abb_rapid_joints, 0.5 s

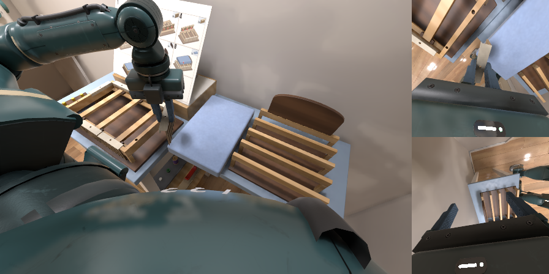R joints 134 25 -131 58 132 -97 -69, 548 -258 350, 0 0 -100, -100 0 0, 110. L joints 92 79 -79 136 101 -99 89, 299 288 167, -1 0 -100, 52 -85 -1, 20. Torso joints 364. Base. Head 31 52. Camera 94 39 465, 53 32 -78, 52 -85 0
T_ROB_R: MoveAbsJ [133.8,25.4,-130.8,58.0,131.5,-97.0,-69.4], vmax, fine, tool0;
T_ROB_R: g_MoveTo 110.0;
T_ROB_L: MoveAbsJ [92.0,78.8,-78.9,136.1,100.5,-99.1,89.5], vmax, fine, tool0;
T_ROB_L: g_MoveTo 19.6;
Set_torso [364.1];
Set_base [0.0,0.0,0.0];
Set_head [31.4,51.6];

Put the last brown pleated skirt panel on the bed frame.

T_ROB_L: MoveAbsJ [89.8,95.6,-77.4,130.2,98.6,-99.9,106.4], vmax, fine, tool0;
T_ROB_L: g_MoveTo 0.0;
Set_base [0.0,0.2,0.0];
